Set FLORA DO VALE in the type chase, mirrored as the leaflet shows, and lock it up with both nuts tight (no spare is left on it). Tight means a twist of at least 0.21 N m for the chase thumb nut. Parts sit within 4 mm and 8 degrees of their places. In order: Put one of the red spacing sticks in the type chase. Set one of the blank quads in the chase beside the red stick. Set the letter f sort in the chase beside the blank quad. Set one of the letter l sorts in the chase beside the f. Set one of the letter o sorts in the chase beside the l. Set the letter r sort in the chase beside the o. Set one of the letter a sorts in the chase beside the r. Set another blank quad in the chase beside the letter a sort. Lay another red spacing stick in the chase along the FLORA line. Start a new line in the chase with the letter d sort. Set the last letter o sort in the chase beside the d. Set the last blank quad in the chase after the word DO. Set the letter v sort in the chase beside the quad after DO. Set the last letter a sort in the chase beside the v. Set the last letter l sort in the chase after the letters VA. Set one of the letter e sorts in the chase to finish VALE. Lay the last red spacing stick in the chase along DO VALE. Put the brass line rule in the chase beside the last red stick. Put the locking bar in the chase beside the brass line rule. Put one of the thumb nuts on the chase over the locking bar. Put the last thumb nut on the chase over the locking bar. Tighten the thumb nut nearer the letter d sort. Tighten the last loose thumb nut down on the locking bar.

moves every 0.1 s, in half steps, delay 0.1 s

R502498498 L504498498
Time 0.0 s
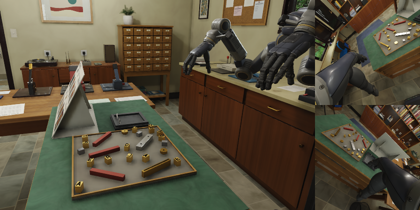C520 R549553512500600500407500462096t515488623i521606624m504606625r487607622l472604602e620556549 L583540402500600500593500538096t515512623i521394624m504394625r487393622l472396602e644539453

Lm500502500
L502500498i498500500m500519499r500511501l500502501
R504498500 Li496500500m500544485r500542494l502524507
Li495500500m501556462r502564467l506554496
Lm502542456r503552448l507562468
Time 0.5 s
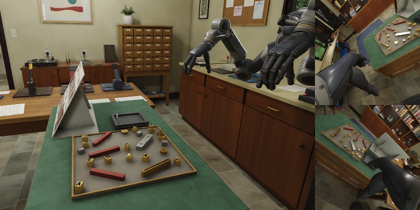C520 R549553512500600500407500462096t515488623i521606624m504606625r487607622l472604602e620556549 L583540402500600500593500538086t515512623i518395624m504427618r487422620l473410608e644539453

Li498500500m502518468r502524453l504538454
Lm501504487l502512463
Lm501501494l500499483
Lm500500495r500500498
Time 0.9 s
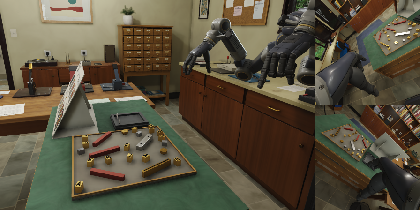C520 R549553512500600500407500462096t515488623i521606624m504606625r487607622l472604602e620556549 L583540402500600500593500538071t515512623i516395624m506456579r490460569l478461565e644539453

R510492496500504500500 Lm500500496r500500499
R520482494500510500500
R538462489500520502500 L504498500l501500499
R562438481500532500500e496456524
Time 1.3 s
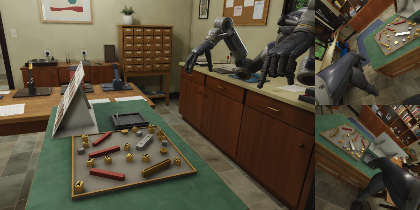C520 R552550512500600500405500467096t515488623i521606624m504606625r487607622l472604602e620555550 L583540402500600500593500538072t515512623i516394624m506456574r490460567l478461560e644539453

R562438481502532500500e502436536
R544458487502522500500e504444528
R524480494500510498500e502470514
R508492496
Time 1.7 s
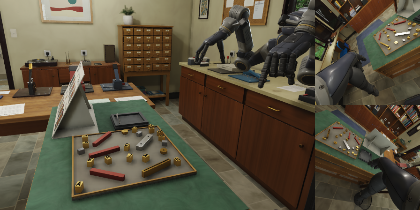C520 R563539508499600501401499487096t515488623i521606624m504606625r487607622l472604602e621544556 L583540402500600500593500538072t515512623i516394624m506456574r490460567l479461560e644539453

hold
R502498500500500500500
hold
hold
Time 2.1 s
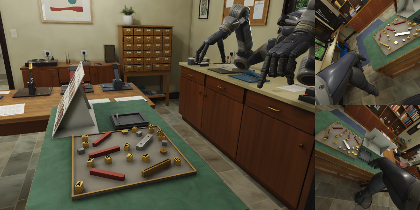C520 R563539508500600500401500487096t515488623i521606624m504606625r487607622l472604602e620543556 L583540402500600500593500538072t515512623i516394624m506456574r490460567l479461560e644539453

L502498494500498502500
L500496490
L496492486500496504500e488504490
L494488480502492506500e482508486
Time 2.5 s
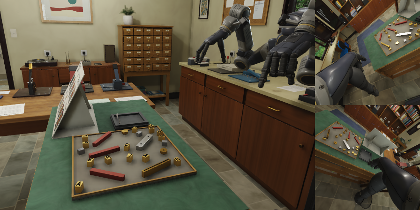C520 R563539509500600500401500487096t515488623i521606624m504606625r487607622l472604602e621543556 L582539400499600500592501539072t515512623i516394624m506456574r490460567l479461560e643539453

L494486474502490508500e478508482
L494484468500488508500e474508476
R504498498 L492480464500488510500e470510472
L491478460500486512500e468510468
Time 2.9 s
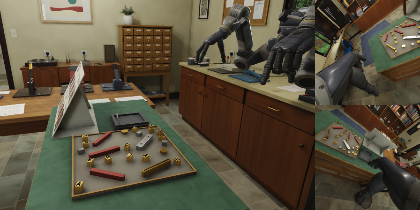C520 R563539508500600500401500487096t515488623i521606624m504606625r487607622l472604602e621543556 L580536395494600500588506547072t515512623i516394624m506456574r490460567l479461560e638541449

L491476454500484512500e466512464
L491474450500482512500e463512458
L493474444500482514500e461514451
L495472440498482514500e461516445
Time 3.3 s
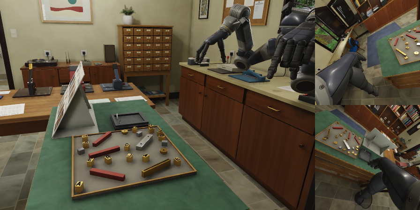C520 R563539508500600500401500487096t515488623i521606624m504606625r487607622l472604602e621543556 L577531384485599499581513557072t515512623i516394624m506456574r490460567l479461560e631543441

L497472438498480514500e463516442
L499472436498480514500e463518434
L501472432496480514500e465520426
L505474430496478514500e471520422
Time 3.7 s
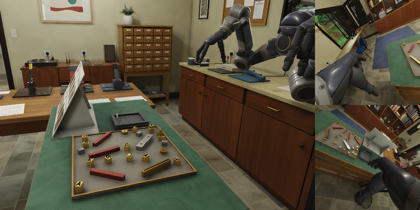C520 R563539508500600500401500487096t515488623i521606624m504606625r487607622l472604602e621543556 L576525370475597494570522568072t515512623i516394624m506456574r490460567l479461560e622546427

L509476430496478514500e477520416
L509478430494480512500e481520412
L509480430492482510500e487520408
L509484432492484508500e495522404
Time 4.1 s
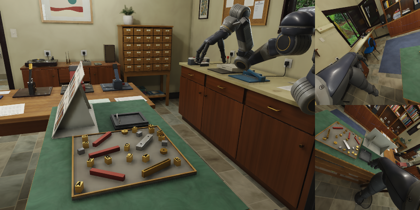C520 R563539508500600500401500487096t515488623i521606624m504606625r487607622l472604602e621543556 L576519354467593485555531577072t515512623i516394624m506456574r490460567l479461560e616551409

L509488434490488506500e505522402
L507494436488492502500e513522402
L503502440488494498500e521522404
L501514442490498494500e531524404
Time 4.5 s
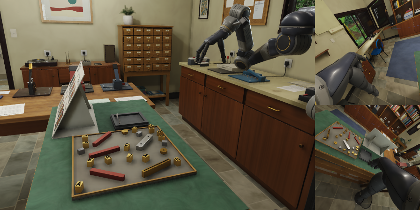C520 R563539508500600500401500487096t515488623i521606624m504606625r487607622l472604602e621543556 L577517340467591475548539579072t515512623i516394624m506456574r490460567l479461560e617555387

L503524444492500490500e541524405
L505536444494502488500e549522411
L509546444498502486500e555522417
L517550444500500486500e561518421
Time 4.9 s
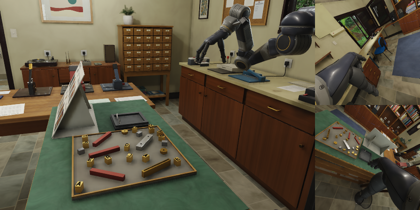C520 R563539508500600500401500487096t515488623i521606624m504606625r487607622l472604602e621543556 L578524327475592469551539576072t515512623i516394624m506456574r490460567l479461560e625560366

L525550444502500486500e567514425
L531544444504500488500e569510431
L539536443504498492500e571504435
L545526443502498496500e573500441
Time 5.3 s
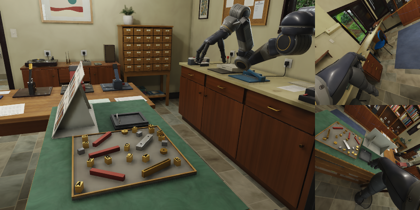C520 R563539508500600500401500487096t515488623i521606624m504606625r487607622l472604602e621543556 L583535315485594471554533577072t515512623i516394624m506456574r490460567l479461560e640563350

L551516447502498498500e575496445
L553510449502498498500e575490449
L557508453502496498500e577488455
L559510459502496498500e580488463
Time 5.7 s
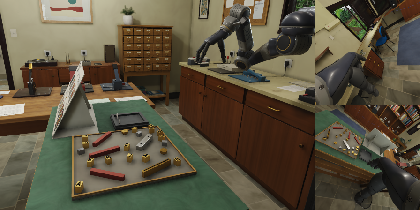C520 R563539508500600500401500487096t515488623i521606624m504606625r487607622l472604602e621543556 L594539303488595472554530579072t515512623i516394624m506456574r490460567l479461560e656562337

L562514463502496498500e584486469
L564518467504496496500e582488477
L564520471508494496500e578488483
L562522477508494496500e576488489
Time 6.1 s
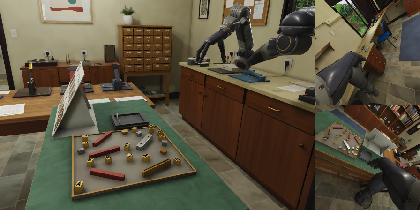C520 R563539508500600500401500487096t515488623i521606624m504606625r487607622l472604602e621543556 L608542295491596474552527581072t515512623i516394624m506456574r490460567l479461560e675560330

L562526481508494496500e576488495
L562526485510494496500e574488499
L562526489512494496500e570486503
L560528495512494496500e564490509
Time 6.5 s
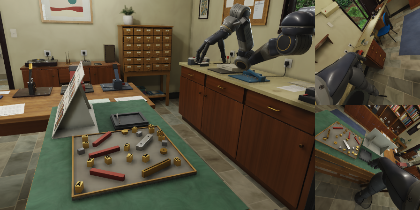C520 R563539508500600501401500487096t515488623i521606624m504606625r487607622l472604602e621543556 L621548292495598480548520585072t515512623i516394624m506456574r490460567l479461560e692557329

L556528497512494498500e560492513
L552526499512494498500e554490513
L548524501510494498500e548490513
L544522503510494498500e544490513
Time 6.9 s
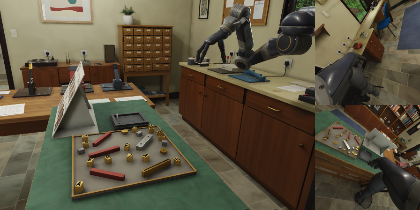C520 R563539508500600501401500487096t515488623i521606624m504606625r487607622l472604602e621543556 L632554291498599488545512588072t515512623i516394624m506456574r490460567l479461560e705555332

L540520505510494498500e538490513
L536518506510494498500e532492514
L530514506508496500500e528494514
L526512506506496500500e524496512
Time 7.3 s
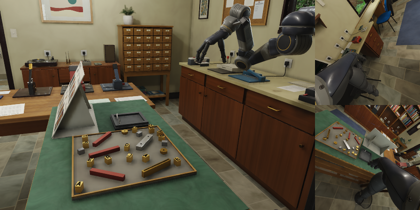C520 R563539508500600501401500487096t515488623i521606624m504606625r487607622l472604602e621543556 L641559293500600496541504591072t515512623i516394624m506456574r490460567l479461560e714553335

L520510506506496500500e518496508
L516508504e512496506
L510504502502498500500e508498504
L506500502
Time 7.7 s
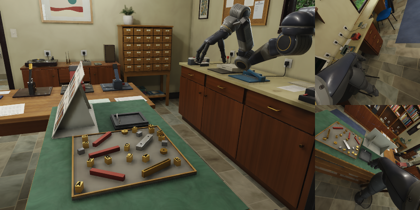C520 R563539508500600501401500487096t515488623i521606624m504606625r487607622l472604602e621543556 L645562294500600499539501592072t515512623i516394624m506456574r490460567l479461560e719553338

hold
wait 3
L504498502
hold
hold
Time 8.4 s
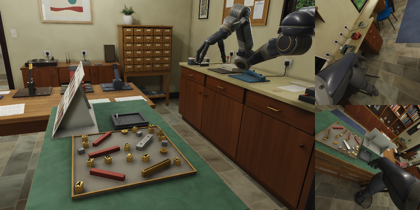C520 R563539508500600501401500487096t515488623i521606624m504606625r487607622l472604602e621543556 L646562294500600500538500592072t515512623i516394624m506456574r490460567l479461560e719553338

hold
E508501
E532503
E565507
E595510
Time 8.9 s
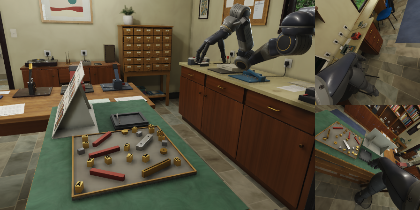C520 R563539508500600501401500487096t515488623i521606624m504606625r487607622l472604602e621543556 L646562294500600500538500592072t515512623i516394624m506456574r490460567l479461560e719553338

E611512
E609512
E589510
E556506
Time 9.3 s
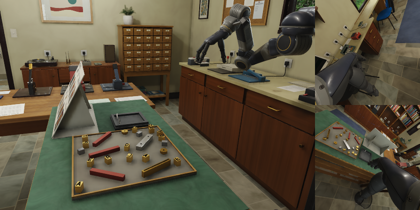C520 R563539508500600501401500487096t515488623i521606624m504606625r487607622l472604602e621543556 L646562294500600500538500592072t515512623i516394624m506456574r490460567l479461560e719553338

hold
hold
hold
hold
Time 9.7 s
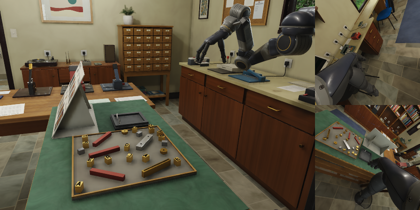C520 R563539508500600501401500487096t515488623i521606624m504606625r487607622l472604602e621543556 L646562294500600500538500592072t515512623i516394624m506456574r490460567l479461560e719553338

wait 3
B503497498
B507491494
B512484490
B517477486
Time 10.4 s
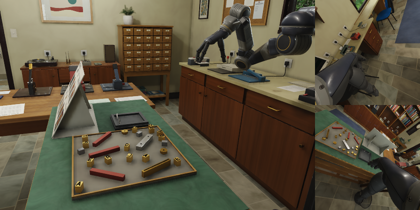C520 R563538509500600501401500488096t515488623i521606624m504606625r487607622l472604602e620543558 L643562294499600500539500592072t515512623i516394624m506456574r490460567l479461560e716553339

B522471482
B527466479
B530461476
B533456473
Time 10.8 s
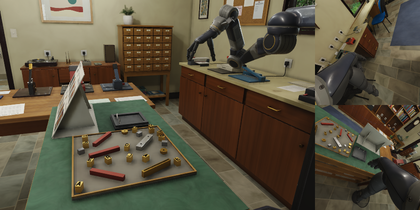C520 R552539524500600501400500493096t515488623i521606624m504606625r487607622l472604602e612543569 L622561305500600500544500590072t515512623i516394624m506456574r490460567l479461560e697553345

B536453470
B538450468
B539447467
B541445466
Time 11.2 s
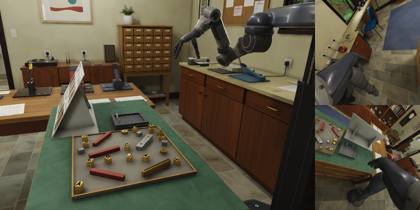C520 R537539549500600501400500502096t515488623i521606624m504606625r487607622l472604602e601543588 L587562324500600500552500586072t515512623i516394624m506456574r490460567l479461560e666553357

B542444466
B541444466
B540445466
B539447467
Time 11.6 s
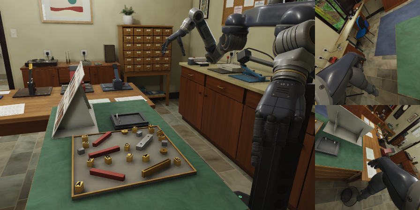C520 R522539580500600501401500513096t515488623i521606624m504606625r487607622l472604602e591543612 L548562351500600500560500580072t515512623i516394624m506456574r490460567l479461560e631553375

B538450469
B536454471
B533457473
B529461476
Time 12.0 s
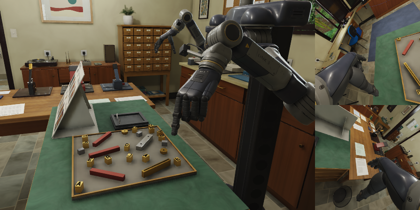C520 R513539606500600500402500521096t515488623i521606624m504606625r487607622l472604602e583543634 L519561377500600500567500574072t515512623i516394624m506456574r490460567l479461560e600553395

B525467479
B521473483
B516479486
B511485490
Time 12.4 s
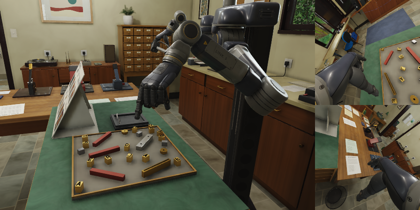C520 R507539630500600500404500529096t515488623i521606624m504606625r487607622l472604602e580543650 L495561401500600499573500569072t515512623i516394624m506456574r490460567l479461560e581553411

B507491495
hold
hold
hold
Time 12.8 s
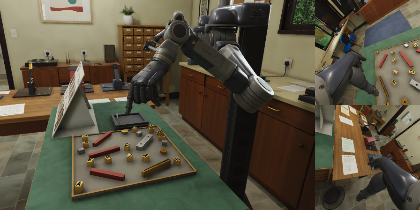C520 R506539636500600500405500530096t515488623i521606624m504606625r487607622l472604602e579543655 L490561407500600500574500567072t515512623i516394624m506456574r490460567l479461560e575553415

hold
hold
hold
hold
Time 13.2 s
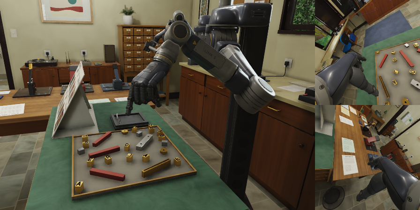C520 R506539636500600501405500530096t515488623i521606624m504606625r487607622l472604602e579543655 L490562406500600500574500567072t515512623i516394624m506456574r490460567l479461560e575553415

hold
L493498505t500498501i500502501
L478496514t500490501i500510501
L446490529t500488501i500511501
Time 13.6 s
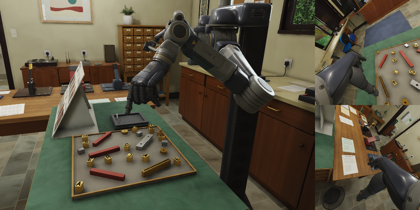C520 R506539636500600501405500530096t515488623i521606624m504606625r487607622l472604602e579543655 L489561407500600500574500567071t515512623i516395624m506456574r490460567l479461560e574552415

L416486547500498500500t500487501i500513501
L397482559i500513500e389462485
L389482567i500513500e380456496
L390480571t500497498i500511500e379458510
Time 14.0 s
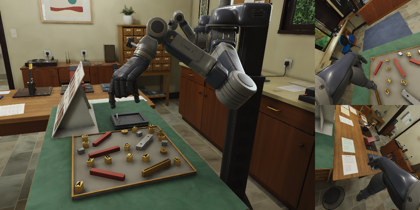C520 R506539636500600501405500530096t515488623i521606624m504606625r487607622l472604602e579543655 L472559416500600500573500568048t515497626i516411626m506456574r490460567l479461560e556547412

L393480574500498502500t500492499i500512500e380460524
L395480577t500490500i500512500e383460537
L396480581t500489500i500505500e388464551
L399480584500498502500t500489500i500504500e394460560
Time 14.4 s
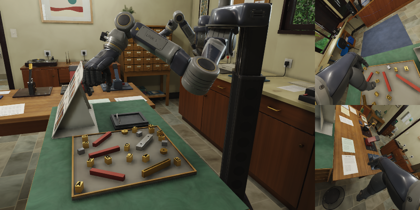C520 R506539636500600501405500530096t515488623i521606624m504606625r487607622l472604602e579543655 L447555433500600500573500569033t515490624i516426625m506456574r490460567l479461560e529537417

L401480584t500490500e400460572
L403482587t500499500i500504500e408460582
L404482591t501489498i501516497m500500498r500499498l500500498e416456592
L408480592500498502500t500499500i500501500m500500501r500499500l500500501
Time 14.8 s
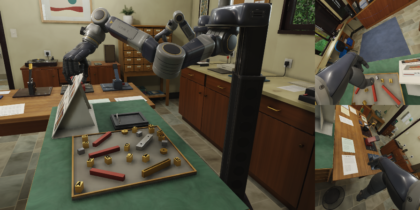C520 R506539636500600501405500530096t515488623i521606624m504606625r487607622l472604602e579543655 L424551452500600500572500570021t515479625i516430626m506456574r490460567l479461560e507528432

L411480593t501486497i501510497m500500499r500499498l500500499
L421482585t499501501i499492501m500500501r500500501l500500501
L434484575
L453488553
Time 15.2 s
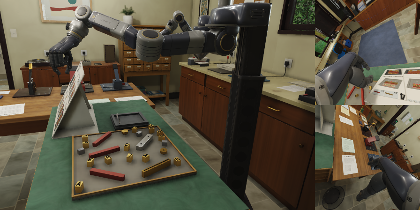C520 R506539636500600501405500530096t515488623i521606624m504606625r487607622l472604602e579543655 L406547470501600500571500570009t516472623i516439624m506456574r490459565l479461559e492518457

L475494529500498502500
L490498508
hold
hold
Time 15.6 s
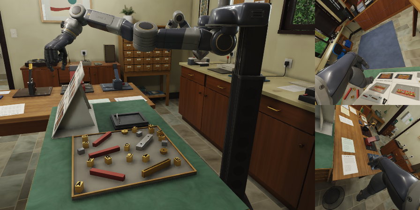C520 R506539636500600500405500530096t515488623i521606624m504606625r487607622l472604602e579543655 L397546481500600500570500571016t515475625i515431625m506456574r490460566l478461560e489513473

L503498497
Lt500497500i500501500
L504504491500504500500t500495499i500502500
L507510479500508500500t500498500i499500500
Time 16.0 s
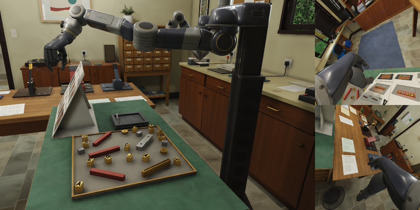C520 R506539636500600500405500530096t515488623i521606624m504606625r487607622l472604602e579543655 L397545480500600500571500571016t515475625i515431625m506456574r490460566l478461560e489513473

L514530448502520500500t500495499i500504499r500500499
L523552415502534500500t500501500i499500500r500500499e531558380
L535570399500544500500t500496499i500504499
L546576404500548500500t501491498i502509498m500500497r500500498l501500498
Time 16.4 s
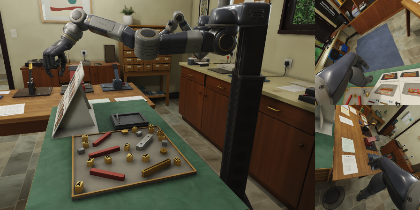C520 R506539636500600500405500530096t515488623i521606624m504606625r487607622l472604602e579543655 L398550473500600500578500562011t515471624i515433625m506456574r490460566l478461560e492521456

L557578421502550500500t501486496i502514496r500500497
L565578437502552500500t500505501i500497501m500500501r500500501l500500501
L574578455500552498500m500500502e584570435
L582576471500552498500e588564448
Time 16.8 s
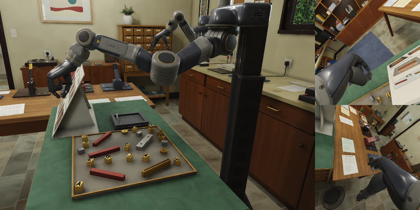C520 R506539636500600500405500530096t515488623i521606624m504606625r487607622l472604602e579543655 L411570452500600500597501525000t516462622i517443623m506456572r490460564l479461558e509539433

L592578490500552500500i499497501m500500501e593568461
L601580506500550500500t500501500l501500500e596570476
L600584520500546498500e590568492
L592588529500540498500e581562506
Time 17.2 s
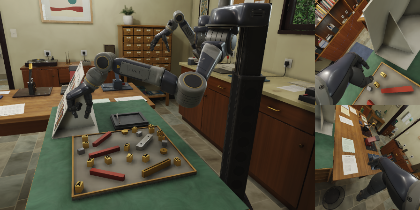C520 R506539636500600500405500530096t515488623i521606624m504606625r487607622l472604602e579543655 L428585449499600499600501490012t515473624i515434625m506456574r490460566l478461560e530554424

L566574525500528498500e557546511
L534548514500514498500
L513526505500506498500
hold
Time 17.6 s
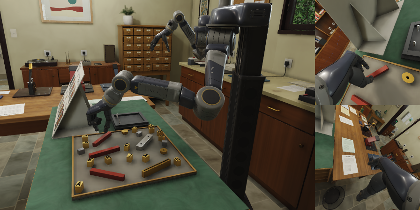C520 R506539636500600500405500530096t515488623i521606624m504606625r487607622l472604602e579543655 L444602454500600500594500465012t515473624i515434626m506457574r490460566l479461560e543565426

hold
hold
hold
L502504498
L500512498
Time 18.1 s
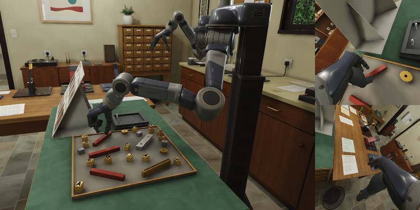C520 R506539636500600500405500530096t515488623i521606624m504606625r487607622l472604602e579543655 L445604455500600500593500464012t515473624i515434626m506457574r490460566l479461560e543565426

L500524500
L502530500
L502524500
L502514500
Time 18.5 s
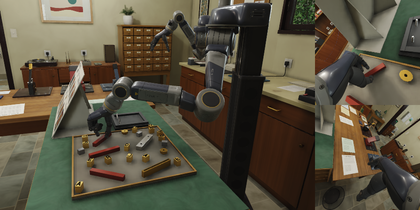C520 R506539636500600500405500530096t515488623i521606624m504606625r487607622l472604602e579543655 L445609455500600500593500464012t515473624i515434626m506457574r490460566l479461560e544567428

L502506500
L502502498
hold
hold
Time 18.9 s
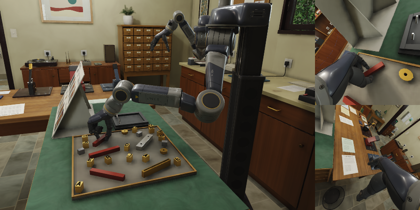C520 R506539636500600500405500530096t515488623i521606624m504606625r487607622l472604602e579543655 L445611455500600500593500464012t515473624i515434626m506457574r490460566l479461560e544568428

Lt499496500i500505500
Lt500495500
Li501506500
Lt500496500i501506500
Lt500496500i501506500
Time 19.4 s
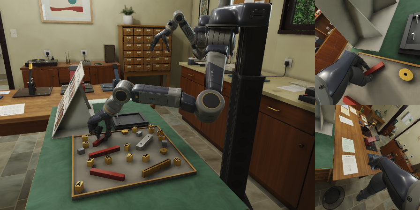C520 R506539636500600500405500530096t515488623i521606624m504606625r487607622l472604602e579543655 L445611455500600500593500464005t515468624i516439626m506457574r490460566l479461560e544568428

Lt500499500i500503499
Lt501494498i501508497m500500498r500500498l500500498
Lt501488496i502513495m500500497r500500497l500500497
L502498500t501485495i502513495
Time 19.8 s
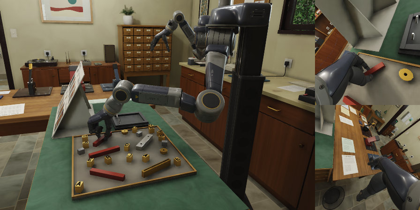C520 R506539636500600500405500530096t515488623i521606624m504606625r487607622l472604602e579543655 L445611455500600500593500464004t515468625i516441626m506456574r490460566l479461560e544568428

L502490500t501485495i502514495m500500497r500500497l501500497
L502476500m500500497r500500497
L502454500m500500497l501499498
L503440503500498500500m500500497r500500497l500500498e492476482
